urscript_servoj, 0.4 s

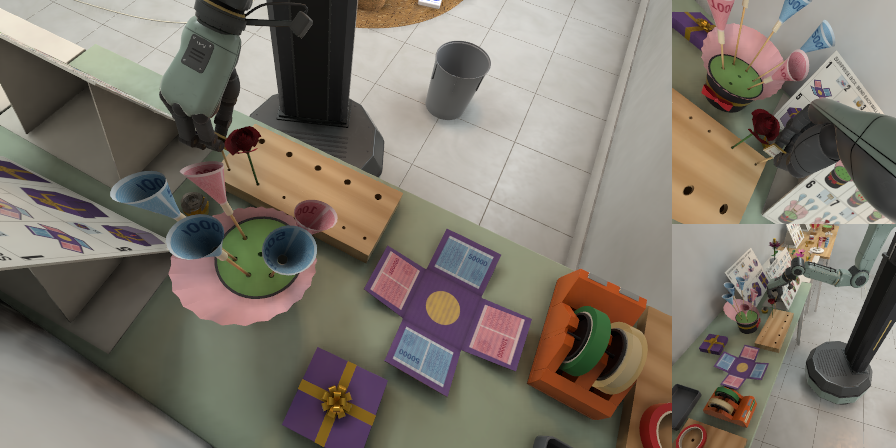R joints 0 0 108 -20 -75 19, 563 -54 892, -4 -13 -99, 93 -37 1, 1, tips 20 46 148, 31 66 150, 8 66 150, -13 50 70. Torso joints 749. Camera 944 165 1369, -46 -2 -89, -11 99 4
servoj([-0.0074, -0.0076, 1.8786, -0.3490, -1.3033, 0.3369])
rq_move(253)
set_thumb([0.020, 0.046, 0.148])
set_index([0.031, 0.066, 0.150])
set_middle([0.008, 0.066, 0.150])
set_ring([-0.013, 0.050, 0.070])
set_torso([0.749])

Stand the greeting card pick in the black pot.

servoj([-0.0149, 0.0931, 1.9834, -0.3475, -1.4620, 0.2720])
rq_move(255)
set_thumb([0.020, 0.051, 0.147])
set_index([0.030, 0.064, 0.149])
set_middle([0.008, 0.064, 0.149])
set_ring([-0.013, 0.050, 0.071])
